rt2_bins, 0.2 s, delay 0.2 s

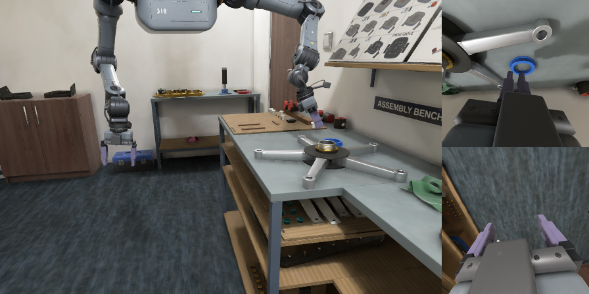R 171 -294 -11, 4 -11 -99, -21 -97 10, 94. L 321 493 92, 21 40 -89, -84 55 5, 13. Base. Camera 1268 -228 363, -91 29 -30, 31 95 -3

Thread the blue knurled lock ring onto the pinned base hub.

0 128 128 128 128 128 128 0 127 135 121 129 125 132 221 128 128 128
